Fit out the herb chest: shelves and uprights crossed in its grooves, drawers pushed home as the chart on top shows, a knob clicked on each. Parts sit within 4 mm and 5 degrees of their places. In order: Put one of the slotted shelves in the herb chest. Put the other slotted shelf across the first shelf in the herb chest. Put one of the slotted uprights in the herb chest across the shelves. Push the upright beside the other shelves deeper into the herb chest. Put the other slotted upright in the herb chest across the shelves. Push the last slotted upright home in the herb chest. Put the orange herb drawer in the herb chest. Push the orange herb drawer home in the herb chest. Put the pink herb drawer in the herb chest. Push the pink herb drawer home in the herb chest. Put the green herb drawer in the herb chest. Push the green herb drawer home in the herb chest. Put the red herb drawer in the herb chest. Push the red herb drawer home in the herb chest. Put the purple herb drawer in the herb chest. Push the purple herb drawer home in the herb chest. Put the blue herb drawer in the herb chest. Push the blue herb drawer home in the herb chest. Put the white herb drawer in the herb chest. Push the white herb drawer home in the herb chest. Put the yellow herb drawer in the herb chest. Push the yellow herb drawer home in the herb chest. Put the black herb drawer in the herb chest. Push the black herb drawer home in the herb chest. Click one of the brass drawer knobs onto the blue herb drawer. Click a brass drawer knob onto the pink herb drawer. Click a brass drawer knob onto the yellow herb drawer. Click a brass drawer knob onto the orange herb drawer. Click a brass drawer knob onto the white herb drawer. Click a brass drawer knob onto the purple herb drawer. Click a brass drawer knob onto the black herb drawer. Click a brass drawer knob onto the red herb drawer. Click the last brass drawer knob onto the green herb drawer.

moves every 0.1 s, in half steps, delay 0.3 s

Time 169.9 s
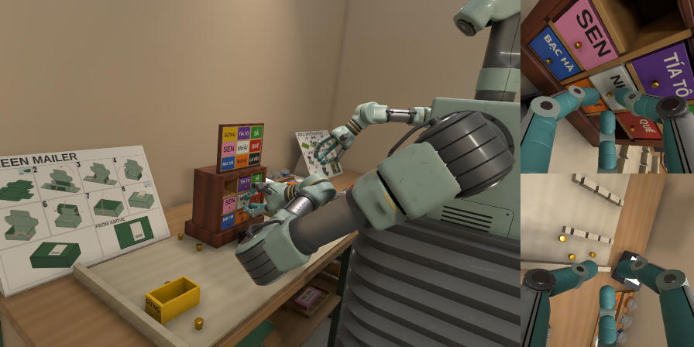C514 R566555548437578507448451570024t500480646i517510647m483510646e672507528 L501582478427541554467409524020t500518647i516491646m485491646e512575386

hold
L518494481501500497500t500502501
L530492460500502491500t500504501i502499500m498499500
L519494434500508471500
L492494414501514449500t500501500
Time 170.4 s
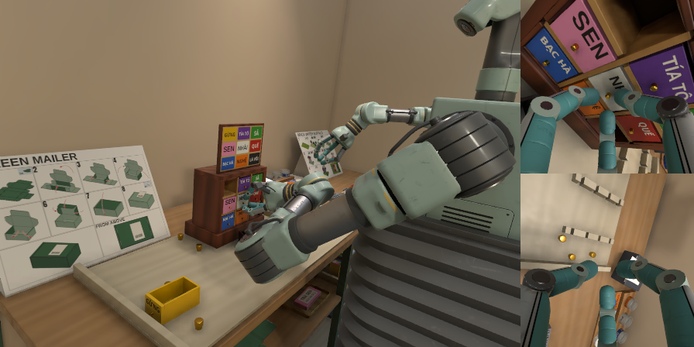C514 R566555548437577507448451570024t500480646i517510647m483510646e672507528 L501582478427541554467409525020t500517646i516491646m485491646e512574386

L458496394498518428500e424454365
L441498380496520414500e409424337
L430496369492516409500e415402328
L427496362486512410500e436400334
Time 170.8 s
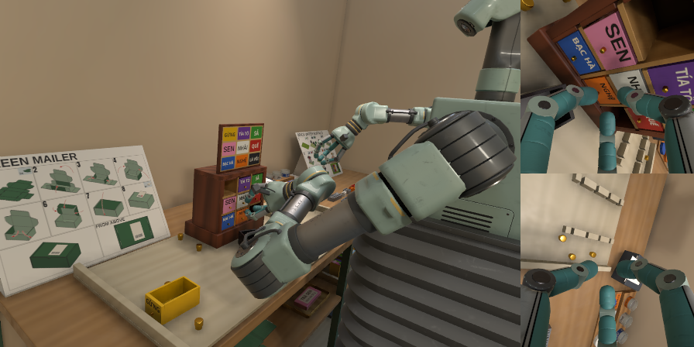C514 R566555548437577507448451570024t500480646i517510647m483510646e672507528 L503582467439554558452417527024t500520647i517490646m483490646e511576378

L425494358480504417500
L423496355475498426500
L422496353469492437500
L422498351465488448500
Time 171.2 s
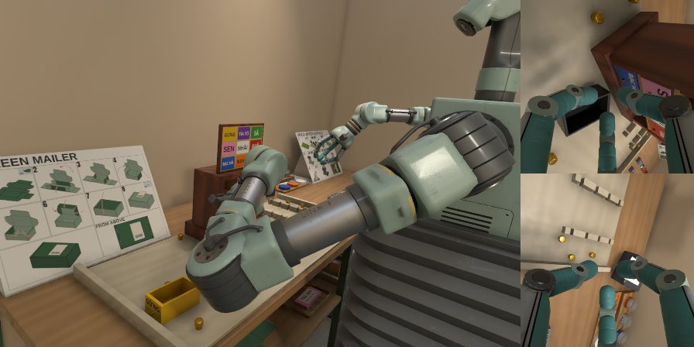C514 R566555548437578507448451570024t500480646i517510647m483510646e672507528 L492583445479579557420453537024t500520647i517490646m483490646e497563349

L423500350461484463500
L423502350456480476500
L426502351453476493500
L430504354450474505500
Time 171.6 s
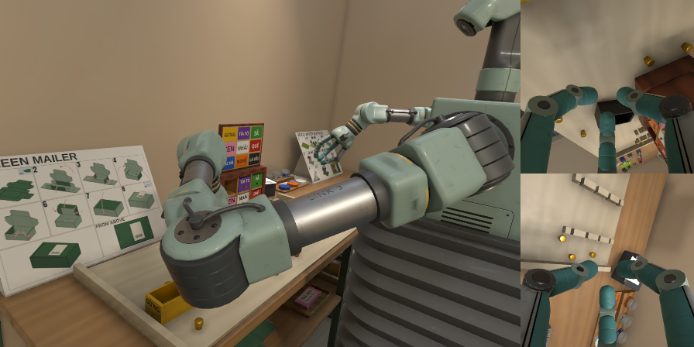C514 R566555548437577507448451570024t500480646i517510647m483510646e672507528 L479584420508591541407491537024t500520647i517490646m483490646e492547330

L436504369453474513500
L448508390459478516500
L464522426471484513500
L481534458482492508500
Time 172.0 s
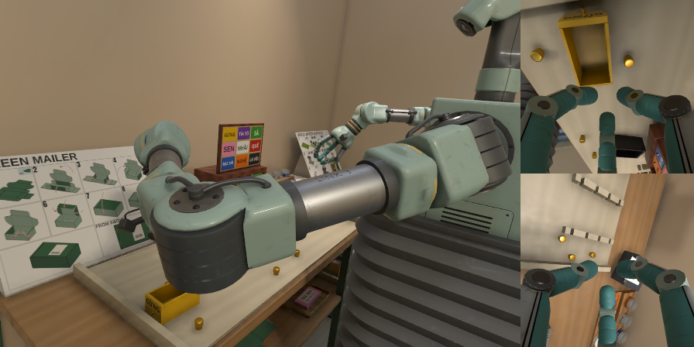C514 R566555548437578507448451570024t500480646i517510647m483510646e672507528 L466585394508598517403504524024t500520647i517490646m483490646e492536322

L492530482
hold
L501502497
L502498499501500502500
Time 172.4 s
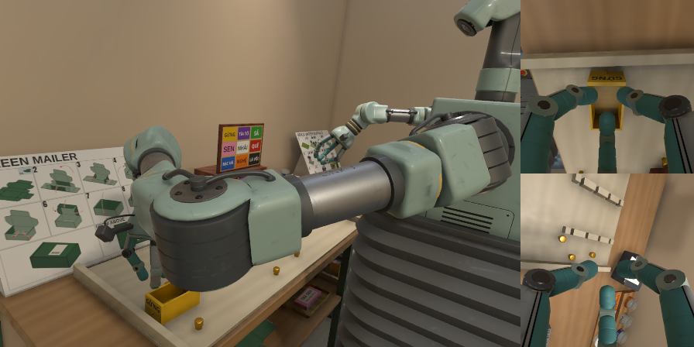C514 R566555548437577508448451570024t500480646i517510647m483510646e672507528 L460589381501600501401501515024t500520647i517490646m483490646e493534319

hold
L502498499
hold
L502510499
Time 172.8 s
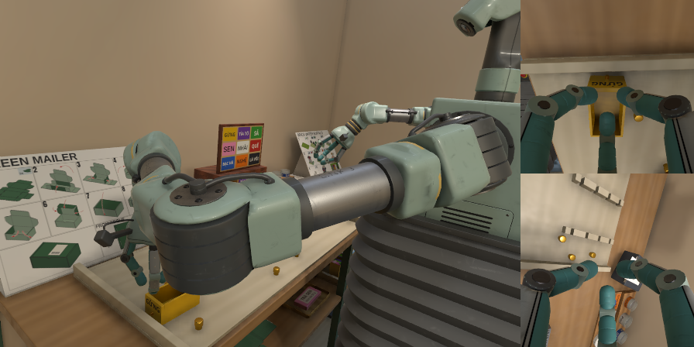C514 R566555548437578507448451570024t500480646i517510647m483510646e672507528 L459590381500600500401500515024t500520647i517490646m483490646e493535319

L502530499500502500500
L502544499
L502544499
L500538500t500495500i496502500m503502500
L500532500
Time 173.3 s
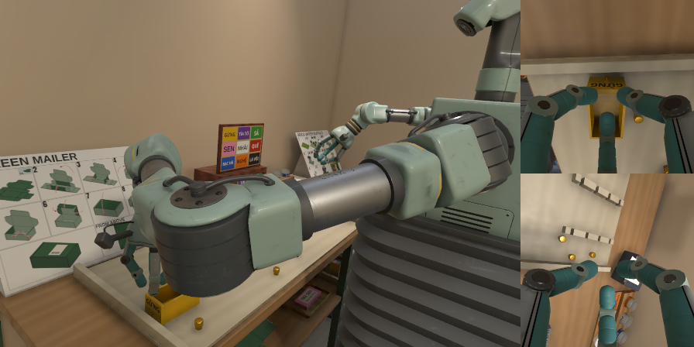C514 R566555548437577507448451570024t500480646i517510647m483510646e672507528 L459592381500600500401500515024t500520647i517490646m483490646e493536319

L502524499t500495500i496502500m503502500
Lt500495500i496503500m504502500
Lt500495500i496503500
Lt500495500i496503500m504502500
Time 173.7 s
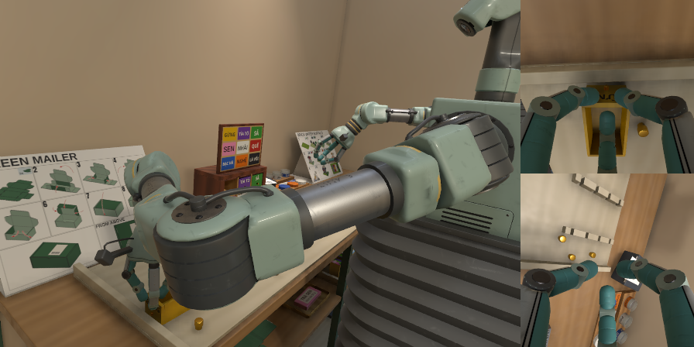C514 R566555548437578507448451570024t500480646i517510647m483510646e672507528 L459600381500600500401500515019t500517647i515491647m485491646e494539319

Lt500494500i495502500m499500500
Lt500500499i495502500m499500500
Li495502500
Li495503499
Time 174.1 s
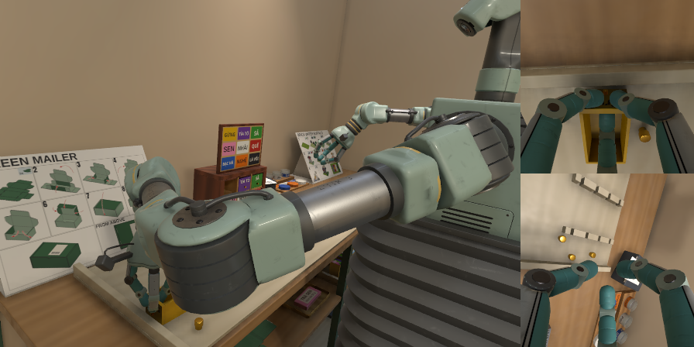C514 R566555548437578507448451570024t500480646i517510647m483510646e672507528 L459601381500600500401500516010t500512647i511494647m487492647e494540319

Lt500490496i489506493m512507494
Lt500481491i480511484m522512486
Lt500476486i474514476m529516478
Li474514477
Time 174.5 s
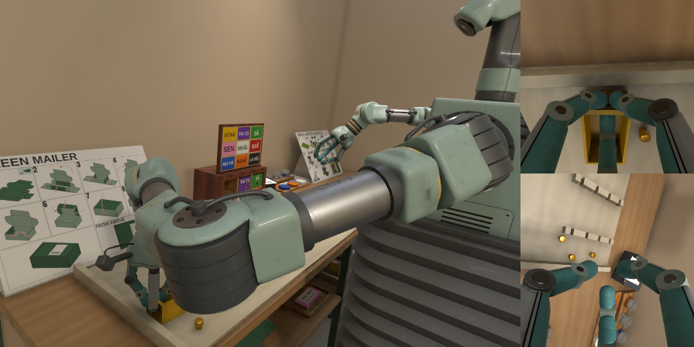C514 R566555548437578507448451570024t500480646i517510647m483510646e672507528 L459601381500600500401500516008t500511646i507497647m485492647e494540319

L502498499
Lm527516480
Li475515478
hold
L502498499
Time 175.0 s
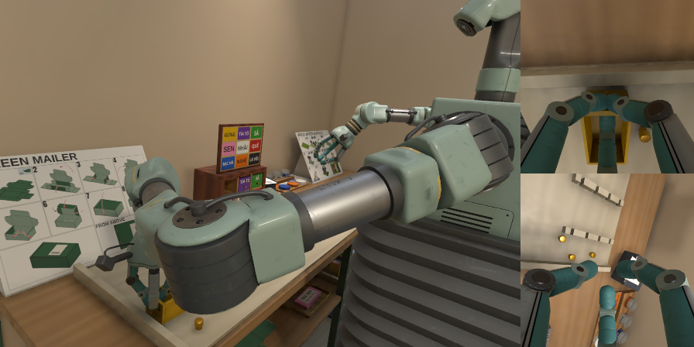C514 R566555548437578507448451570024t500480646i517510647m483510646e672507528 L459601381500600500401500515001t500506645i505497645m488493646e494540319

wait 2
L504472498
L506446504500496500500
L521430521500482500500
L539432544500466500500
L563438577500446500500
L582440603500430500500
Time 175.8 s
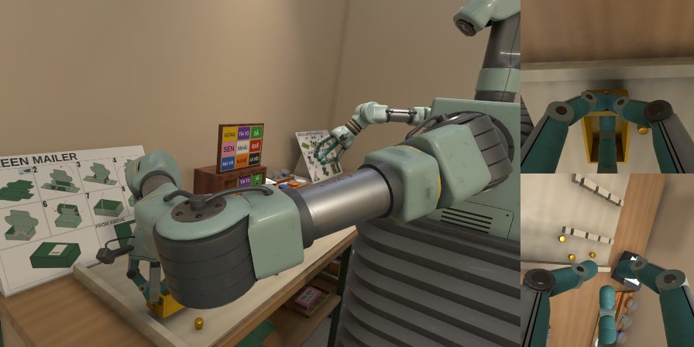C514 R566555548437578507448451570024t500480646i517510647m483510646e672507528 L460597382500600500401500514001t500506645i505497646m488493646e494539319

L593442618500420500500
L597442623500416500500
L597442623500414500500
L599442622502414499500e474448622
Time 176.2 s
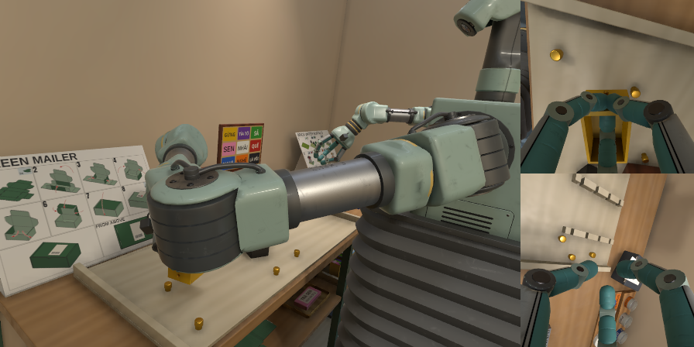C514 R566555548437578508448451570024t500480646i517510647m483510646e672507528 L471586395500600500402500482001t500506645i505497646m488493646e490533325

L599442622502414499500e482444629
L599442622503414501500
L597442623503414501500
L596442621504416500500
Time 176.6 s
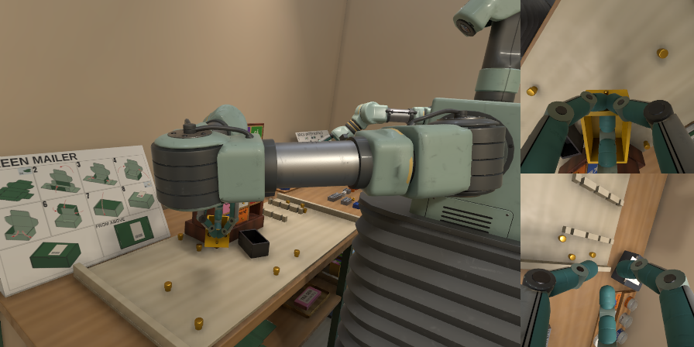C514 R566555548437578507448451570024t500480646i517510647m483510646e672507528 L487577417499600500422499437001t500506645i505497646m488493646e484525344

L587448610504422500500
L573456594504434500500e526442607
L541470571504452500500e524470581
L512484550504472500500
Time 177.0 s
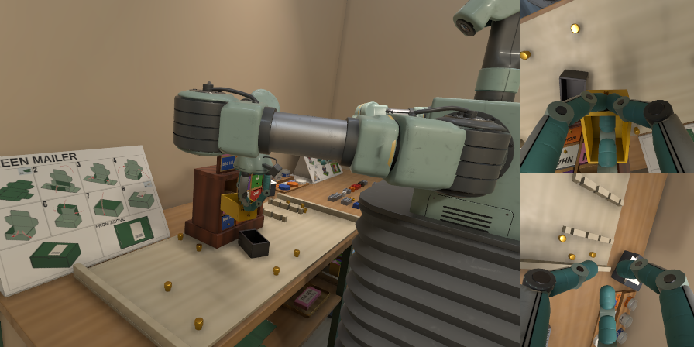C514 R566555548437578507448451570024t500480646i517510647m483510646e672507528 L504567438498600501462500408001t500506645i505497646m488493646e484512367

L494492527503486501500
hold
hold
hold
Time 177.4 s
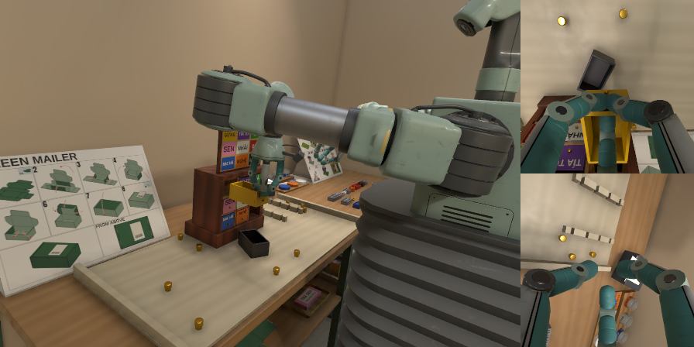C514 R566555548437577507448451570024t500480646i517510647m483510646e672507528 L511563451497600502488501401001t500506645i505497646m488493646e488504383

hold
L499498498500502500500
L493498499500504500500
L491498500
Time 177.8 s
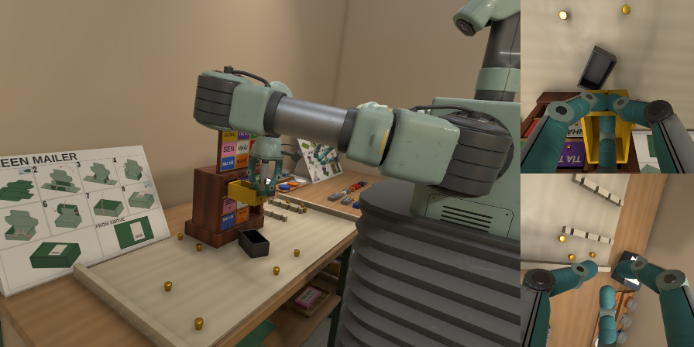C514 R566555548437577507448451570024t500480646i517510647m483510646e672507528 L510563452497600502489502401001t500506645i505497646m488493646e488504384

L489496500
L490496502500502500500
L491496504
L491498504
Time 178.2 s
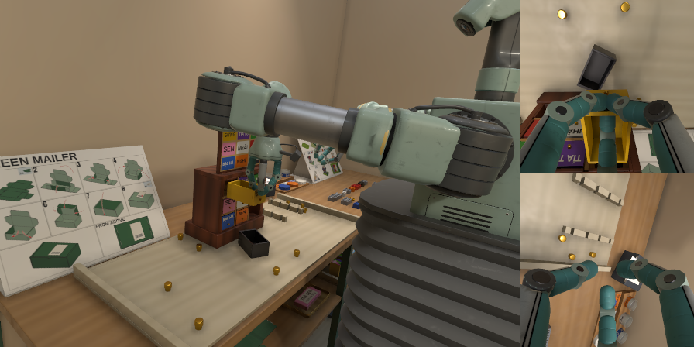C514 R566555548437577507448451570024t500480646i517510647m483510646e672507528 L509563452497600502487501401001t500506645i505497646m488493646e488505384

L489498505
L489498505
L491496504
L493496503
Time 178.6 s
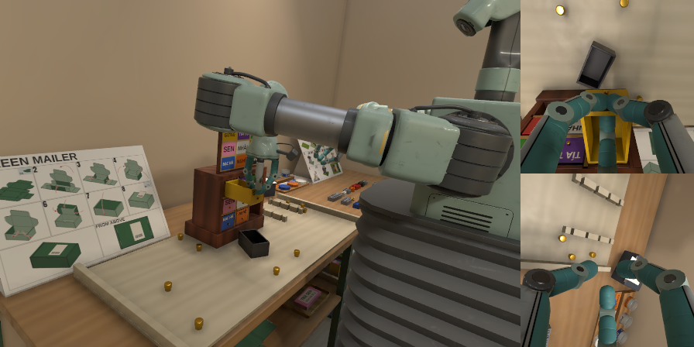C514 R566555548437577507448451570024t500480646i517510647m483510646e672507528 L507563453497600501487501401001t500506645i505497646m488493646e488505384

hold
hold
hold
hold
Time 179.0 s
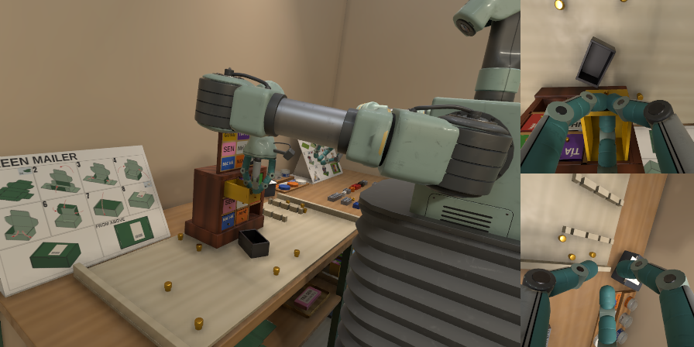C514 R566555548437577507448451570024t500480646i517510647m483510646e672507528 L505563454497600501487501401001t500506645i505497646m488493646e489505385

hold
L500498496
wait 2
L490500502504498505500
L478502510509498511500
L473502514519498522500
L476502515526500532500
L478502514529500540500
L479500512531500543500i475514478
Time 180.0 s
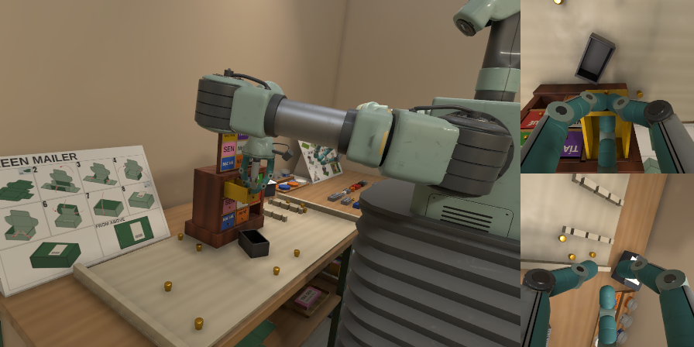C514 R566555548437577507448451570024t500480646i517510647m483510646e672507528 L503563455495600503487503401001t500506645i505497646m488493646e488506385

L479498512529500540500m528516479
L483498510526500534500m528516479
L490498507519500522500t500488492i482509486m522512485
L495496502t500502498i497500496m509505494
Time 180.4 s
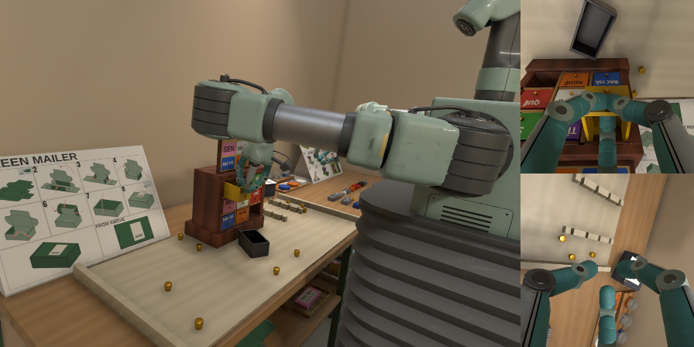C514 R566555548437577507448451570024t500480646i517510647m483510646e672507528 L499564459475595518485515402002t500506645i506498646m487493647e487508382

Lt500512502i509494501m500500499
Lt500512502i510493502m499499499
Li510492503m498499499
Lt500504501i507494502
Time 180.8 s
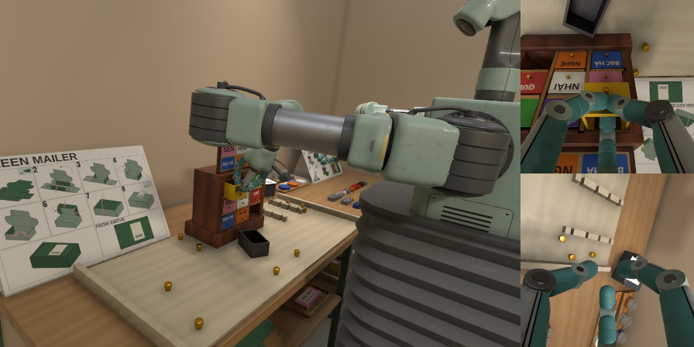C514 R566555548437577507448451570024t500480646i517510647m483510646e672507528 L496564461461588529482524404004t500507644i506498645m485492648e487511381

Li502498501m499499500
L502496495i499500500
L504480494
L507464492502500504500i499501500e501486502
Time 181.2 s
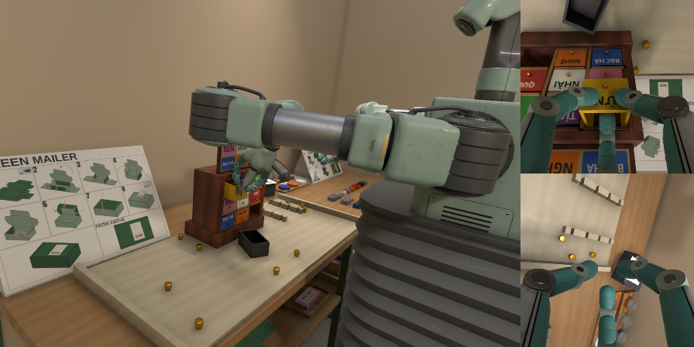C514 R566555548437577507448451570024t500480646i517510647m483510646e672507528 L496564461461587529482524405022t500518646i517490647m484491647e487511381

L518466485512500517500e503482501
L529482478521498528500e499496498
L534504474528498538500e501514506
L529518478532498541500
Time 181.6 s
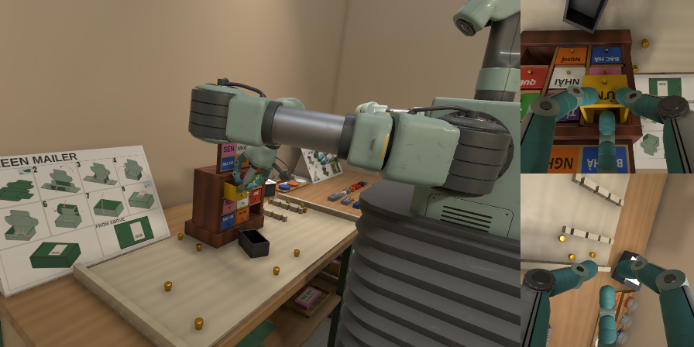C514 R566555548437578507448451570024t500480646i517510647m483510646e672507528 L496562461460587530482524405022t500519647i516490647m484490647e487509381

L520540486532500541500
L507556497531500539500
L493550508524500529500
L479532516515500518500
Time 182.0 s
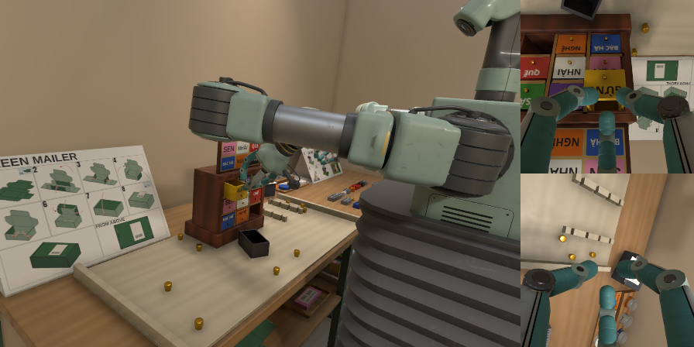C514 R566555548437577507448451570024t500480646i517510647m483510646e672507528 L500560458444573540477534409022t500519647i516490647m484490647e487510382

L465512525508500507500
L456502529
L458496528
L466494522
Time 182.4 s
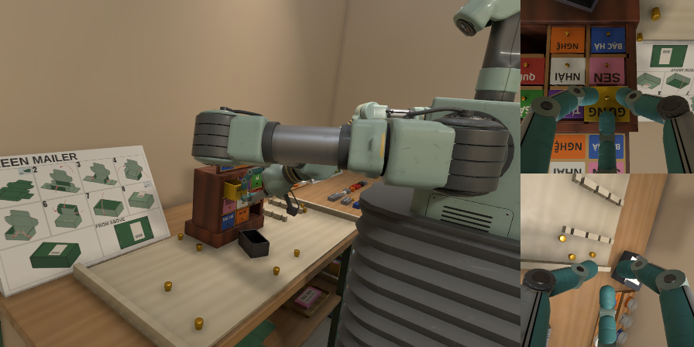C514 R566555548437578507448451570024t500480646i517510647m483510646e672507528 L500568459433554550470542414022t500519647i516491647m484490647e488521384

L482494513
L493496503
hold
hold
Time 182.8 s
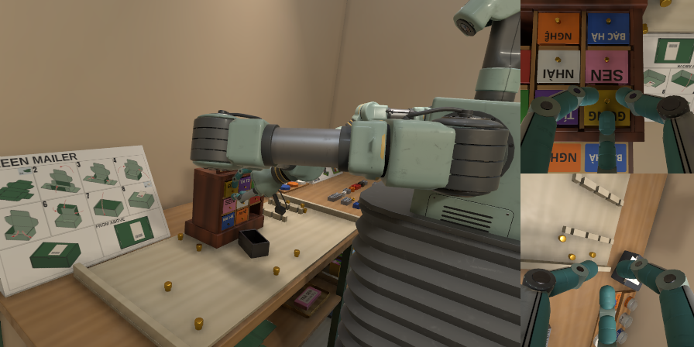C514 R566555548437577507448451570024t500480646i517510647m483510646e672507528 L493569464432553550470543415022t500519647i516491647m484490647e487522383

L519496485499500498500
L538496472498498490500t500501500i501499500m497498501e504490509
L547500472494490472500
L541506484490482450500m499500500
